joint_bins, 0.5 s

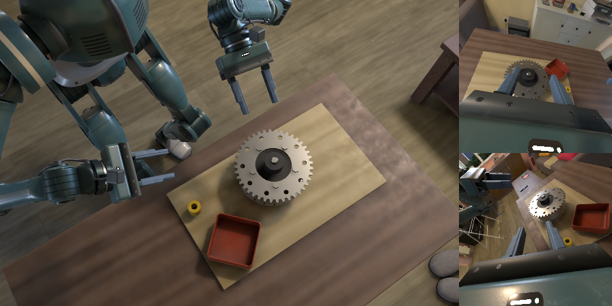R joints 35 55 -18 121 -80 63 -8, 444 -149 223, 34 83 -44, 84 -48 -25, 42. L joints 55 31 -39 130 -145 91 43, 495 88 247, 80 -32 -51, -36 -93 3, 60. Torso joints 343. Base. Camera 780 -288 1048, -29 28 -92, 72 70 -1

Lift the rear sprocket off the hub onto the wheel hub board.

166 105 74 130 26 149 206 97 159 117 73 89 139 153 173 140 128 128 128 128
